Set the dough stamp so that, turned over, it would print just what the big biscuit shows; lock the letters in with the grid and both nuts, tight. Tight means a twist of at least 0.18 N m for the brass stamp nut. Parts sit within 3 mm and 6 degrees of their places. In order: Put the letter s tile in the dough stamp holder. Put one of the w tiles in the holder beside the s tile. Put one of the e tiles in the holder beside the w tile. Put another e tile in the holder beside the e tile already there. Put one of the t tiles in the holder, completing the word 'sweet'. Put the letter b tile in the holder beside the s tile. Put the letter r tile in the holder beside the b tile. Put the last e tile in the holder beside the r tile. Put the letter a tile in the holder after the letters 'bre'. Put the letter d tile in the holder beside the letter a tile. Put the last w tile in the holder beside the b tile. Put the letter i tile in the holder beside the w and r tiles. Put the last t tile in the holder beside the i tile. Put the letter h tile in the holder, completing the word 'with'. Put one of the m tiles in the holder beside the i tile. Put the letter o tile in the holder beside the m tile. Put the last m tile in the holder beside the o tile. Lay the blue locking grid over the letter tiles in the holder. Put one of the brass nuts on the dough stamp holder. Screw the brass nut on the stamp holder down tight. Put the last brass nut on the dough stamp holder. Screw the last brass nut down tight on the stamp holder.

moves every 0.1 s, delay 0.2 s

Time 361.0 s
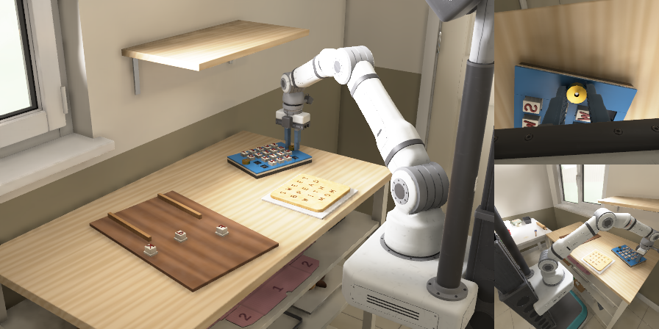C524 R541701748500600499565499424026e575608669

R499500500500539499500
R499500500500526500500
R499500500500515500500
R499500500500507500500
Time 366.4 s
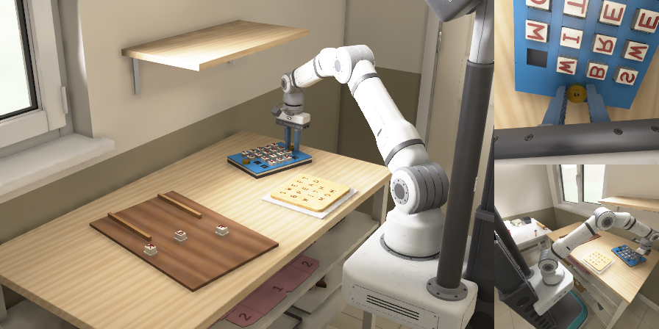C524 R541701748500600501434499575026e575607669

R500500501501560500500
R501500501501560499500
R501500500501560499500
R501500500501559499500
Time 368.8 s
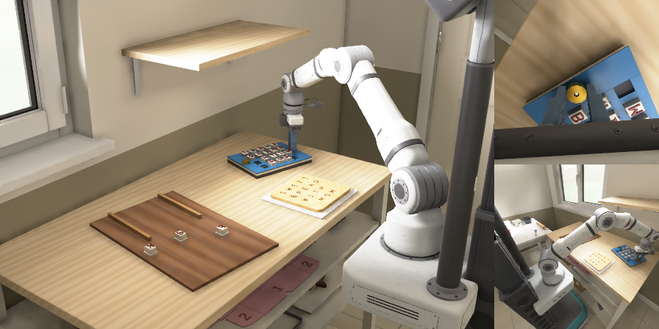C524 R541702748500600500511500401026e575608669

hold
R500500499500500500510
R500500499500500500507
hold
R500499500
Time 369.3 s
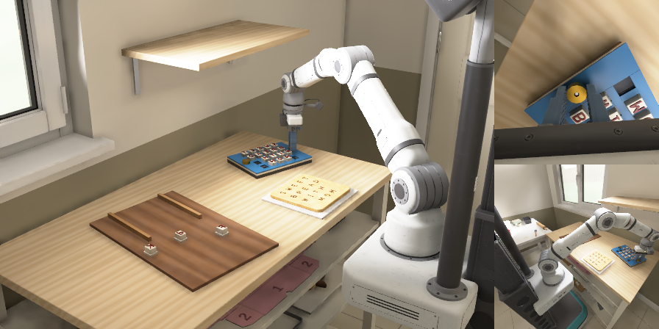C524 R541702748500600500508500400028e575608669

R500497500499494500500
R500492500499485500500
R500491500500475500500
R500494501500466500500
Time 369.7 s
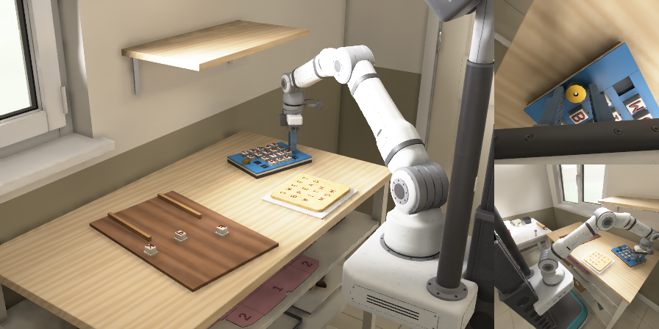C524 R541701748500600499514499401033e575608669

R500498500500457500500
R500500501500448500500
R500500500500443501500
R500500500499441500500
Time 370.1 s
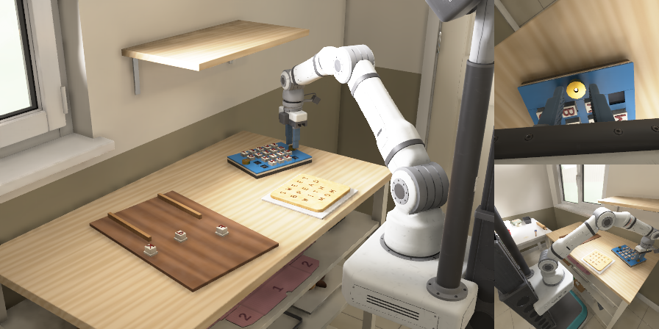C524 R541699748501600499561499421033e575607669

R501500500499440500500
R500500500500440500500
R501499500500440501500
R500499500499440500500
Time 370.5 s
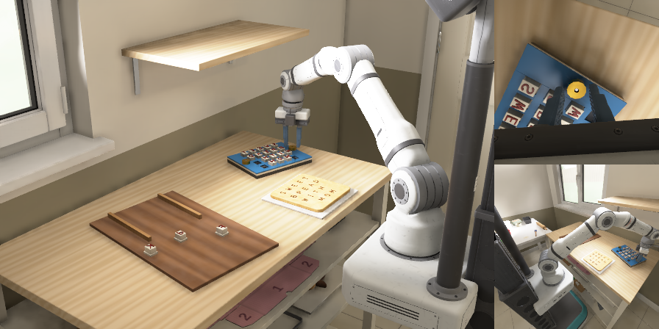C524 R541699748501600500600499492033e575607668

R500500500499441500500
R500500500500441500500
R500500500500440501500
R501499500500440500500
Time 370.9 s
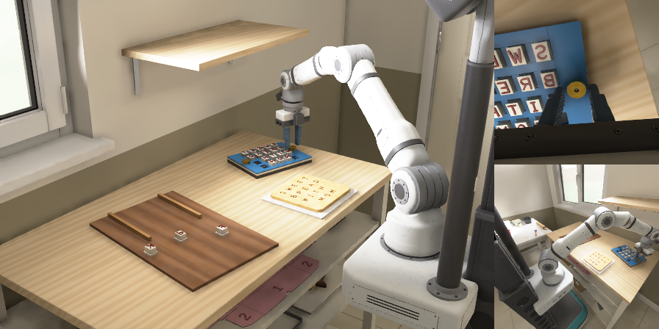C524 R541699748501600500573499568033e575607668

R500500500499441500500
R500500500500441500500
R500500500500440500500
R500499500500440500500
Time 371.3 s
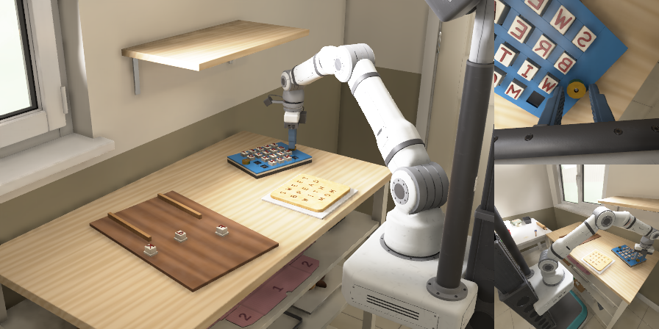C524 R541699748500600501498499600033e576606668

R500499500499446500500
R500500500499456500500
R500503500500467501500
R500507500500475501500
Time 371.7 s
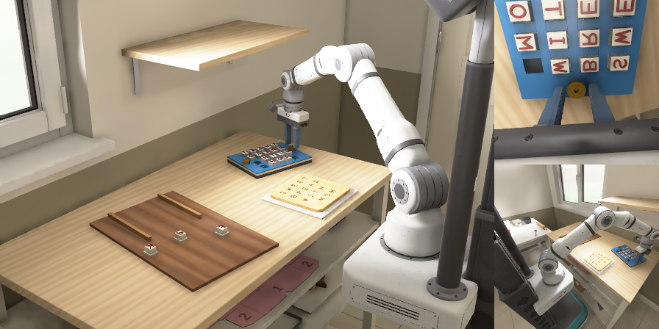C524 R541699748500600501428499569033e576607668

R500507500500483500500
R500505500500491500500
hold
hold
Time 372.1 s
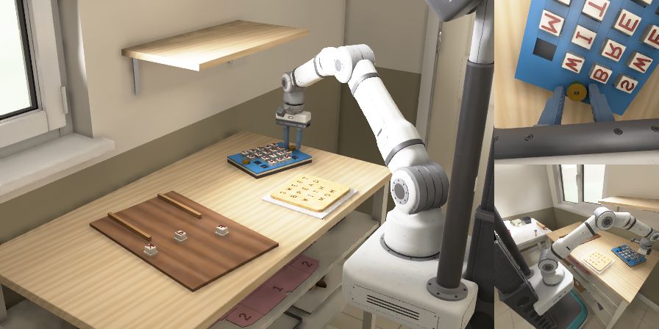C524 R541701748499600501409499542033e576607669

hold
R500499500500501500467
hold
hold
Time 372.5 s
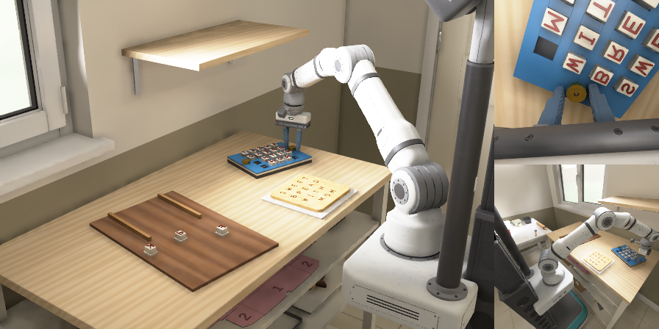C524 R541701748499600501409499542033e576607669

hold
hold
hold
R500500500500505500500
R500500500500514500500
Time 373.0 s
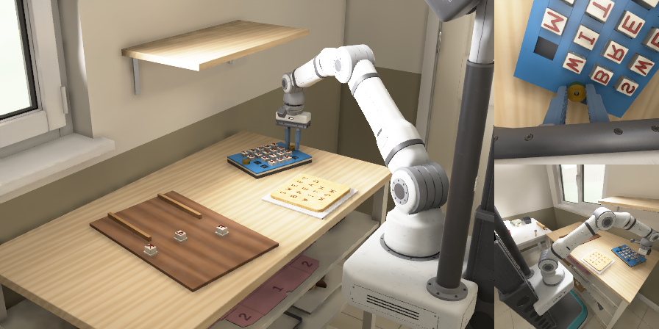C524 R541701748499600501409499542024e576607669

R500500500500526500500
R500500500500538500500
R500500500500548499500
R500500500501554499500
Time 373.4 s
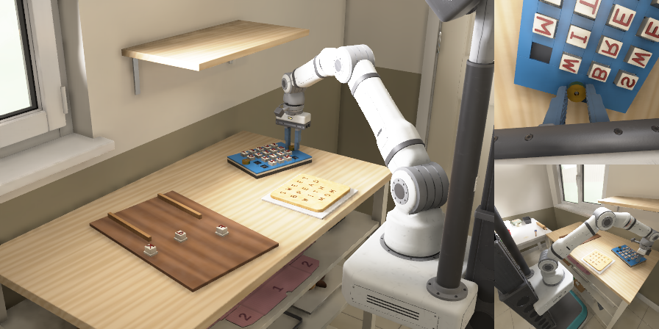C524 R541701748499600501423499564024e576607669

R500500500501558499500
R500500500500560500500
R500500500501560500500
R500500500501560500500
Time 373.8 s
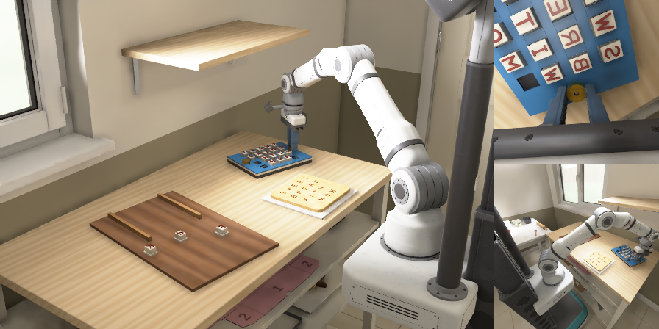C524 R541701748500600501489499599024e575607669

R500500500501559500500
R500500500501560499500
R500500500501560499500
R500500500501560499500
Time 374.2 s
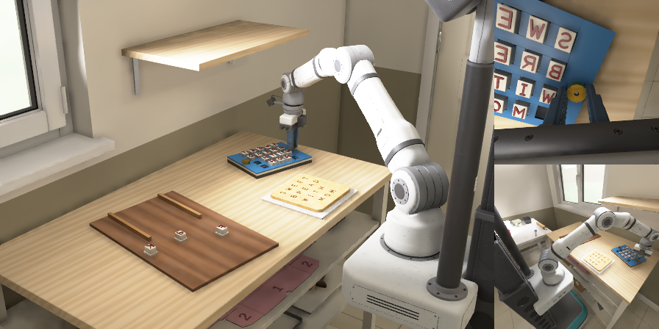C524 R541701748500600501566499575024e575608669

R500500500501559499500
R500500500501559499500
R500500500500560499500
R500500500500560499500
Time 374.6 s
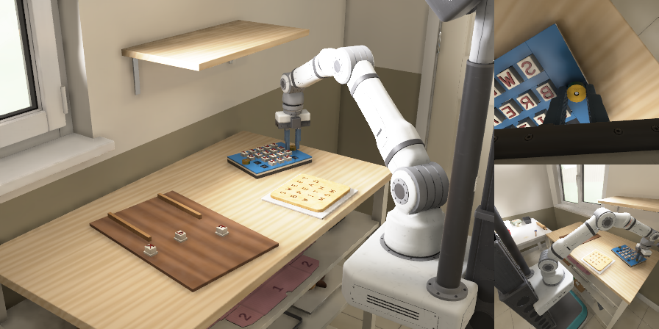C524 R541701748501600500600499501024e575608669

R500500500500560499500
R500500500500560499500
R500500500500555499500
R500500500500546499500
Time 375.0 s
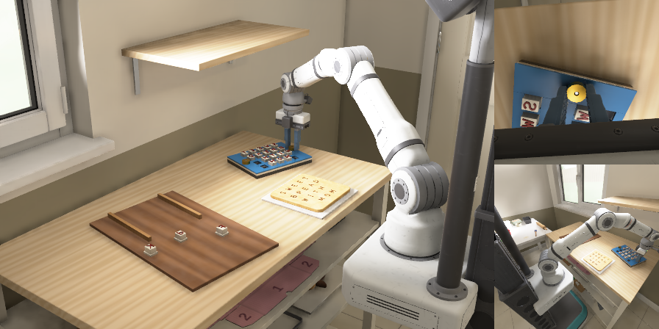C524 R541701748500600499567499426024e575608669

R500500500500534499500
R500500500500521499500
R500500500500511500500
hold
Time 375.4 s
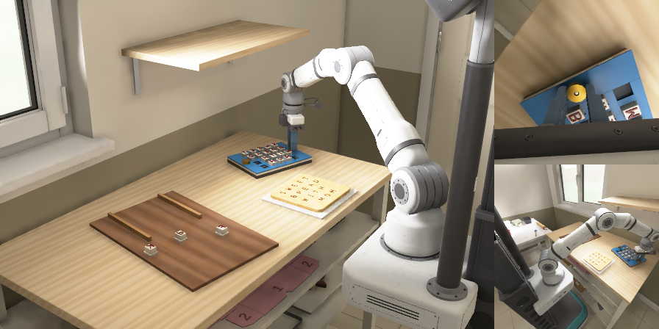C524 R541701748500600499515499401024e575608670

hold
R500500500500500500510
R500500500500500500508
hold
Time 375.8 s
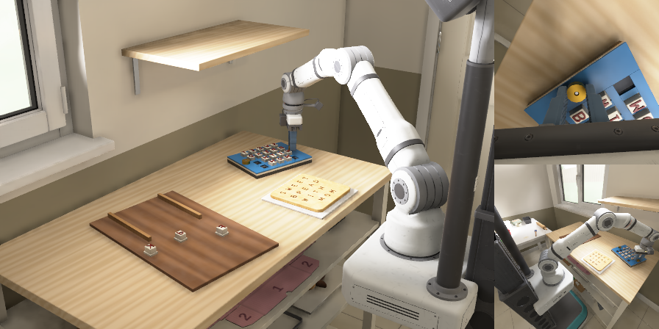C524 R541701748500600499509499400024e575608670

hold
R500499500500498500500
R500495500500490500500
R500491500500480500500
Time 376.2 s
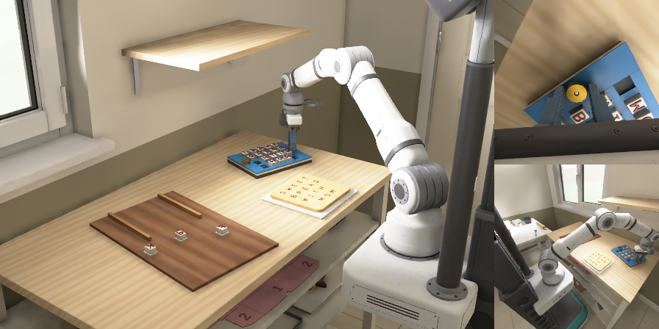C524 R541701748500600499509499400032e575608670

R500491500500470500500
R501496500500461500500
R501500500500452500500
R501501500499445500500
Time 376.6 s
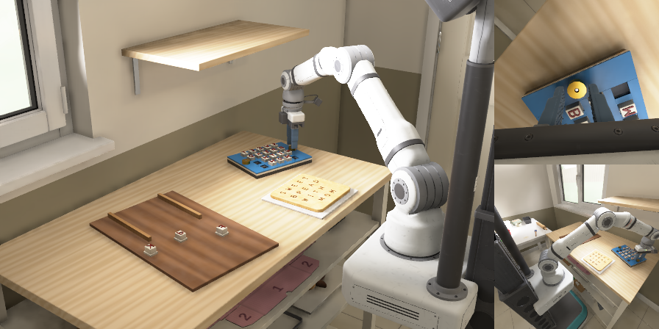C524 R541699748500600499540499408032e575607669

R500500500499442500500
R500500500499441501500
R500499499500440501500
R501499500500440500500
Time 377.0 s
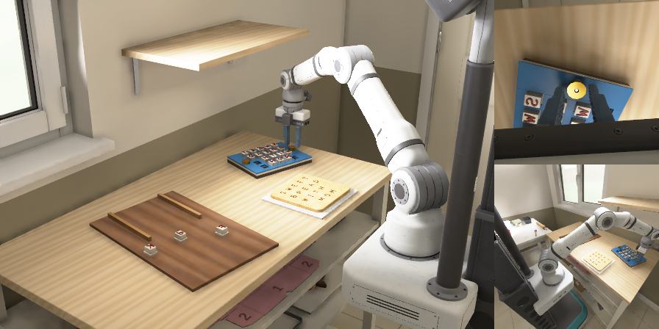C524 R541699748501600499592499461032e575607669

R500500500500440500500
R500500500499441500500
R500500500499441500500
R500499500500440500500
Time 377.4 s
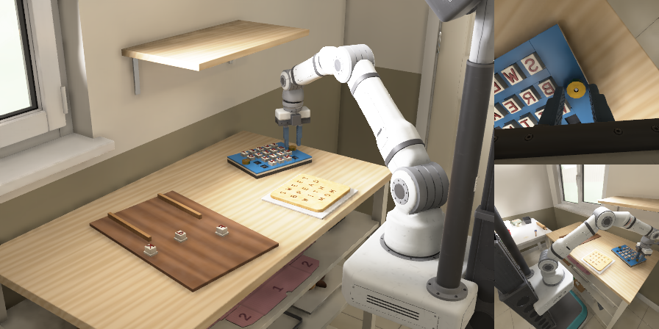C524 R541699748501600500590499543032e575607668

R500500500500440501500
R500500500500440501500
R500500500499441500500
R500500500500441500500
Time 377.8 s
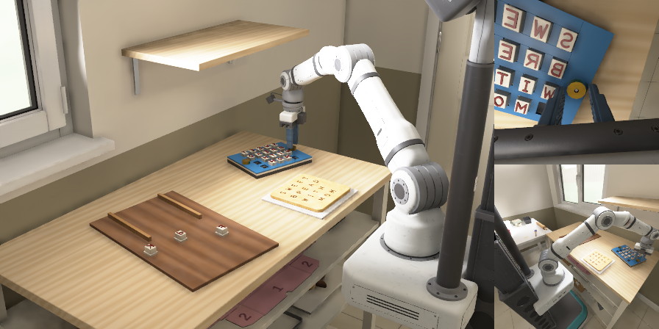C524 R541699748500600501529499596032e576606668

R500500500500440500500
R501499500500442500500
R500499500499451500500
R500500500499461500500
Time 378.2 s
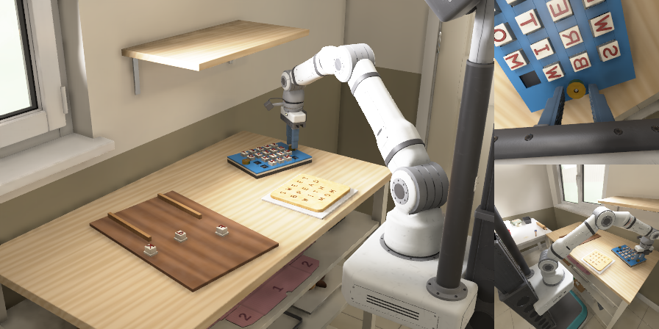C524 R541699748500600501448499585032e576606668

R500505500500471501500
R500508500500478501500
R500507499500488500500
hold
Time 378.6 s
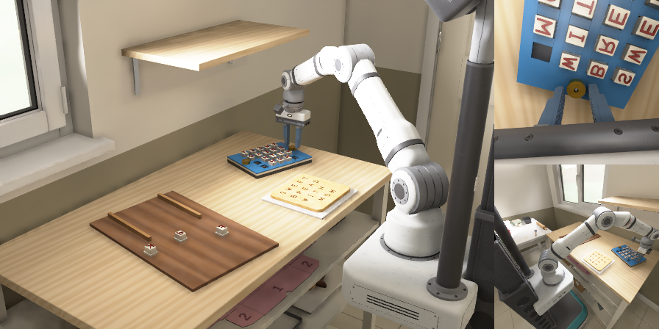C524 R541700748499600501413499548032e576607669

hold
R500499500500500500500
hold
R500500500500500500468
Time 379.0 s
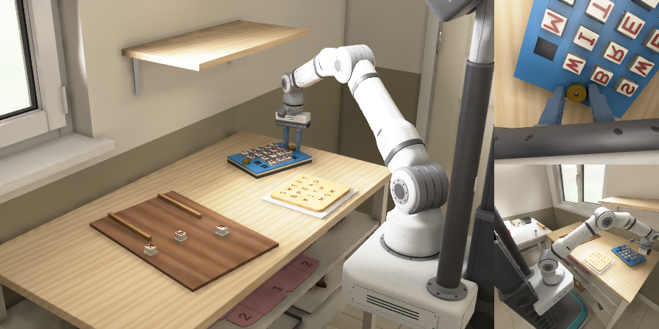C524 R541701748499600501409499542032e576607669

hold
hold
hold
R500500500500502500500
R500500500500509500500
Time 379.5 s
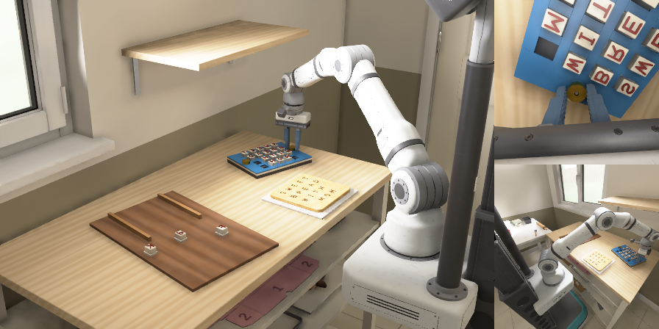C524 R541701748499600501409499542026e576607669

R500500500500519500500
R500500500500533500500
R500500500501543500500
R500500500501552500500
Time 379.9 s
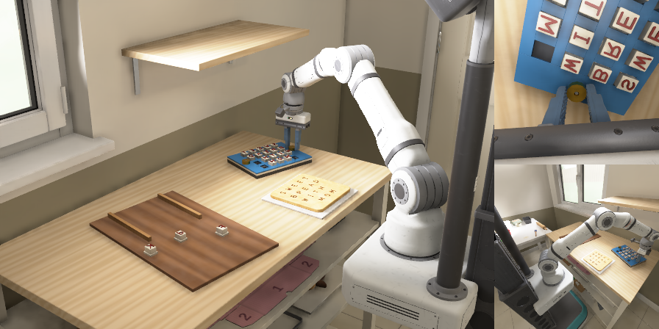C524 R541701748499600501418499558026e576607669

R500500500501557500500
R500500500500559500500
R500500500501559500500
R500500500501560500500
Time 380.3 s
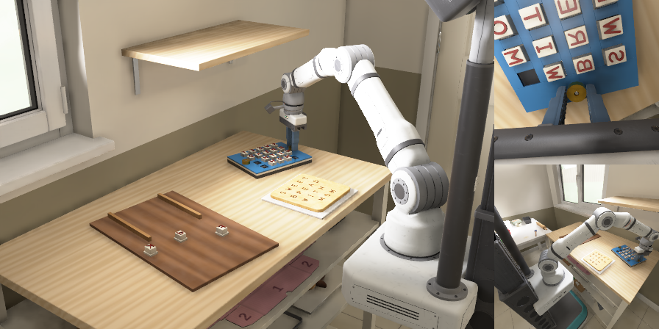C524 R541701748500600501479499598026e575607669

R500500500501560500500
R500500500501560500500
R500500500501560499500
R500500500500560499500
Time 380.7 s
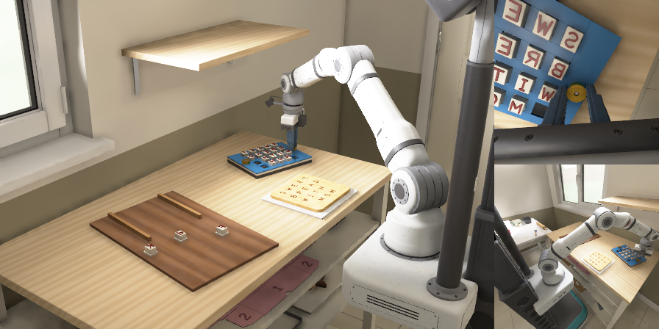C524 R541701748500600501558499581026e575608669

R500500500501559499500
R500500499501559499500
R500500499501560499500
R500500499500560500500
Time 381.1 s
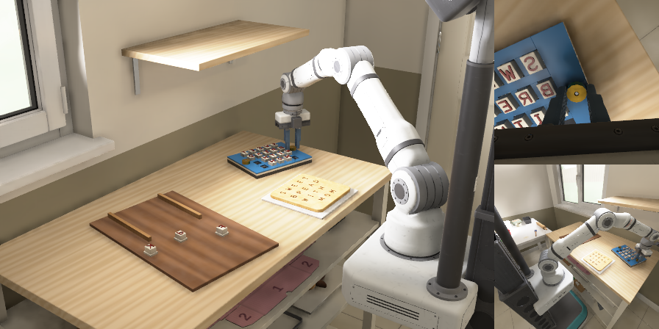C524 R541701748501600500599499512026e575608669

R500500499500560500500
R500500499500560499500
R500500499500558499500
R500500499500551500500
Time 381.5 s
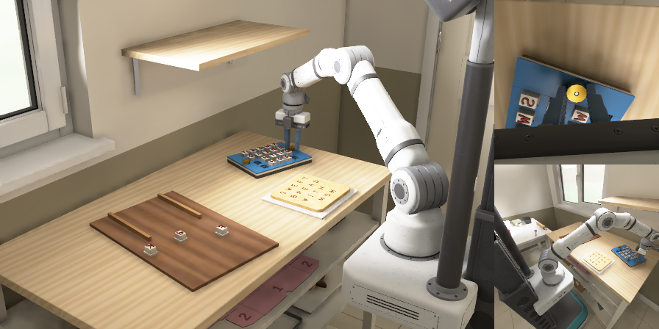C524 R541701748500600499575499434026e575608669

R499500499500541500500
R499500499500527500500
R499500499500515500500
R499500499500507500500
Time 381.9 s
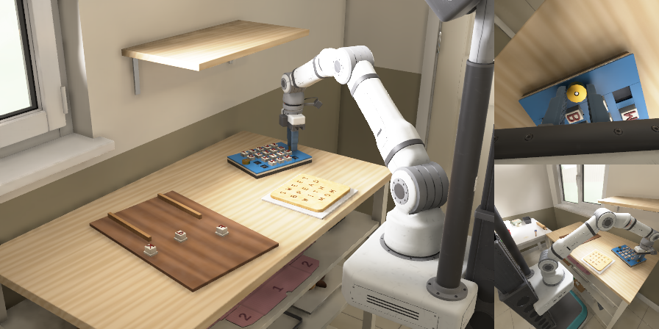C524 R541701748500600499518499402026e575608669

hold
hold
R499500499500499500510
R499500499500499500507
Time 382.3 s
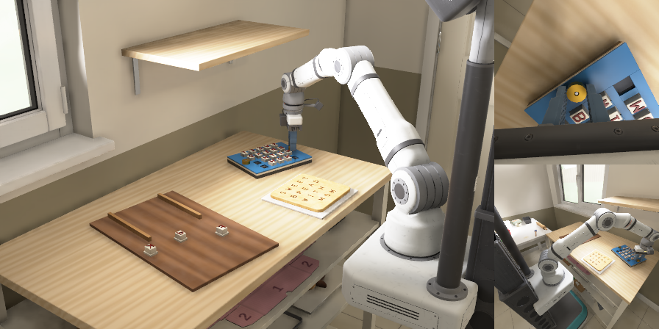C524 R541701748500600499508499400026e575608669

hold
R500500500
R501499500500498500500
R501494500500490500500
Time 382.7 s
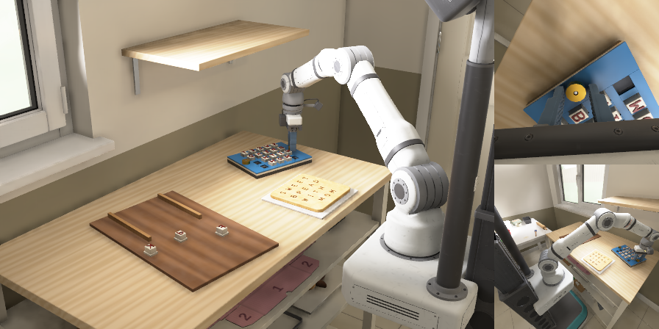C524 R541702748500600499509499400033e575608669

R500490500500480500500
R500492500500470500500
R500497500500462500500
R500500500499452500500
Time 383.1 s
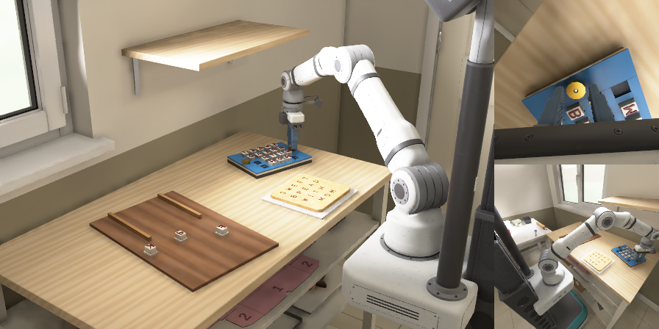C524 R541699748500600499533499406033e575607669

R500500501499445500500
R500500501499441501500
R500500500500440501500
R501500499500440500500
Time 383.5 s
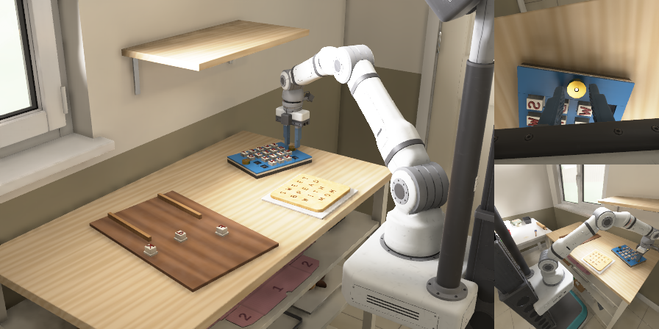C524 R541699748501600499588499452033e575607669

R500500500500441500500
R500500500499441500500
R501499500499441500500
R501499500500440500500
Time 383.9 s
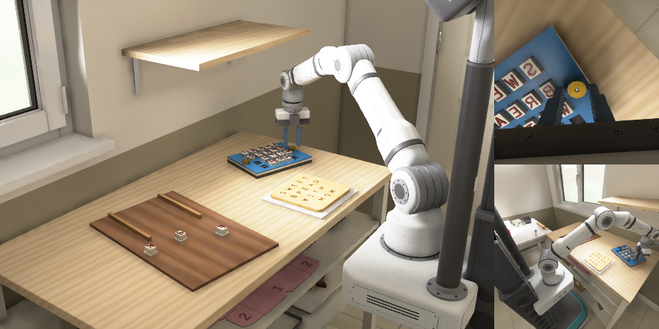C524 R541699748501600500594499533033e575607668

R500499500500440501500
R500500500500440500500
R500500500500441500500
R500500500499441500500
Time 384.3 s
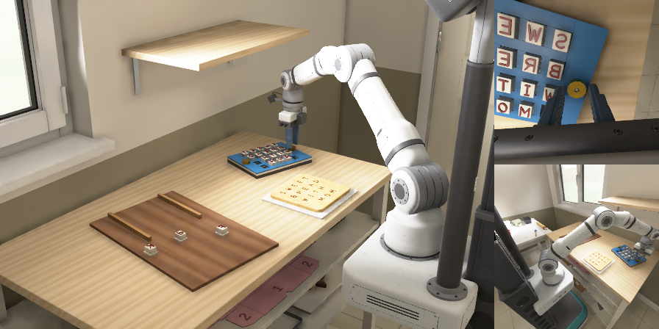C524 R541699748500600501538499592033e576606668

R500500500499440500500
R500500500500440500500
R500500500500442501500
R500499500500451501500
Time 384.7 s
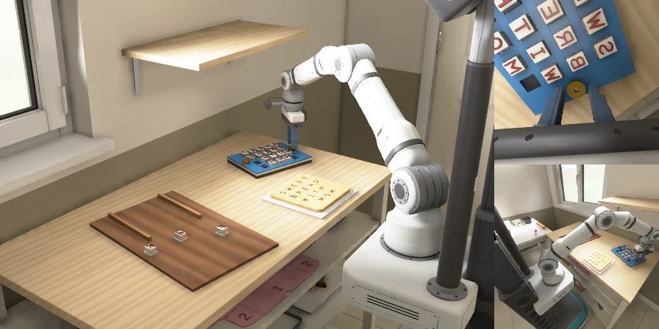C524 R541699748500600501457499590033e576606668

R500500500500461500500
R499504499500471500500
R500508500500478500500
R500507500500488500500
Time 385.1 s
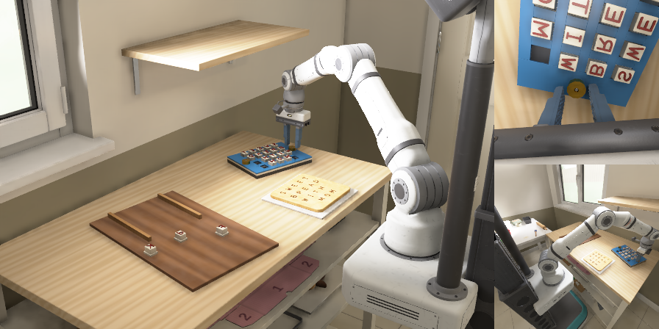C524 R541699748499600501414499551033e576606668

hold
hold
hold
R501500500500500500467
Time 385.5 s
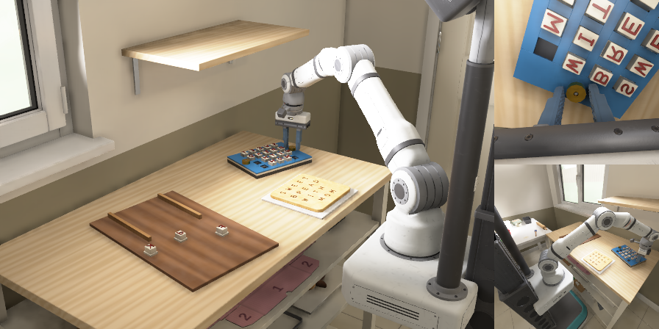C524 R541701748499600501409499542033e576607669

hold
hold
hold
R500500501500502500500
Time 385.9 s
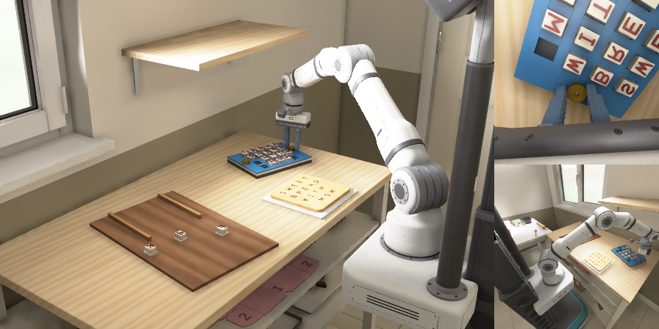C524 R541701748499600501409499542026e576607669

R500500501500509500500
R500500501500519500500
R500500501500533500500
R500500501500544500500
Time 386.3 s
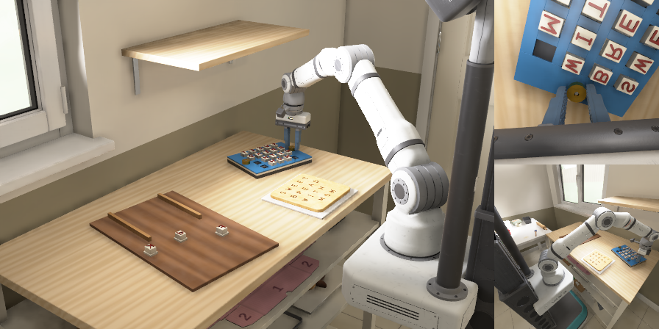C524 R541701748499600501415499553026e576607669

R500500501500552500500
R500500501500557500500
R500500501501560499500
R501500501501561499500
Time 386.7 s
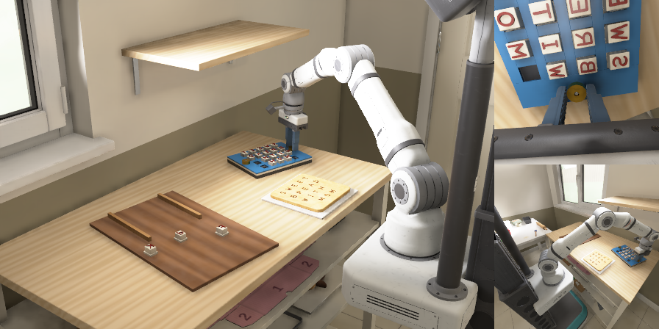C524 R541701748499600501467499595026e575607669

R501500501501560499500
R501500500501560500500
R501500500501560500500
R501500500501560499500
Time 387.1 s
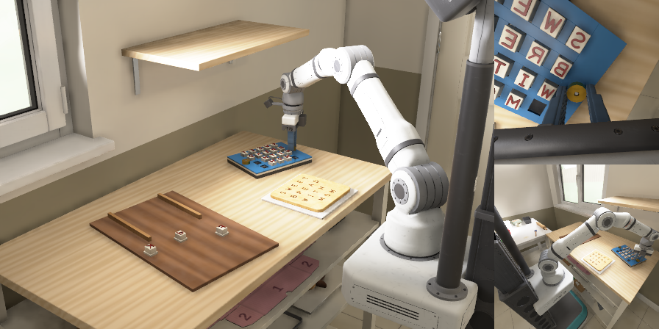C524 R541701748500600500549499587026e575608669

R501500500500559499500
R501500500500559499500
R501500499501560499500
R501500499501560499500
